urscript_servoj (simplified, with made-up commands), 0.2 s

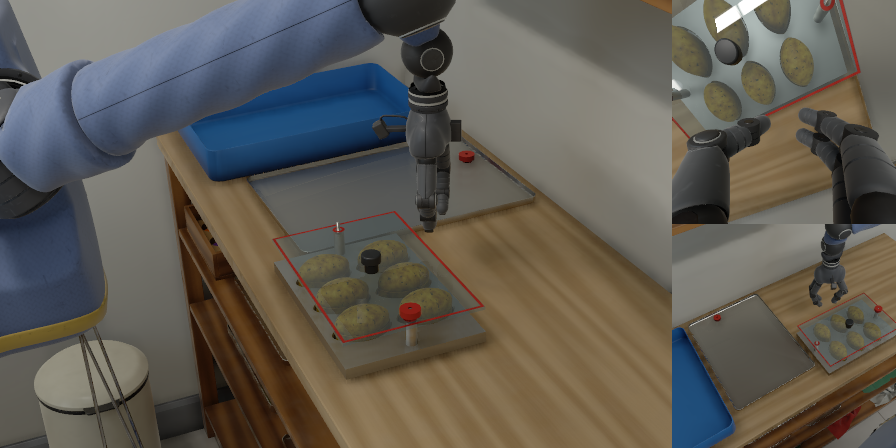R joints 120 33 -120 116 -69 17 108, 688 -151 132, 0 0 -100, 48 87 0, 35, tips 0 -29 177, 15 28 178, -15 28 178. Torso joints 611. Base. Camera 68 -1606 958, 27 84 -47, 94 -33 -6
servoj([2.1003, 0.5795, -2.0867, 2.0201, -1.1991, 0.3001, 1.8880])
rq_move(197)
set_thumb([0.000, -0.029, 0.177])
set_index([0.015, 0.028, 0.178])
set_middle([-0.015, 0.028, 0.178])
set_torso([0.611])
set_base([0.000, 0.000, 0.0000])

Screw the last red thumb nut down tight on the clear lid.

servoj([2.0752, 0.4889, -2.0752, 1.9351, -1.1792, 0.3086, 1.7982])
rq_move(196)
set_thumb([0.000, -0.030, 0.177])
set_index([0.015, 0.028, 0.179])
set_torso([0.612])
set_base([0.000, 0.000, 0.0004])
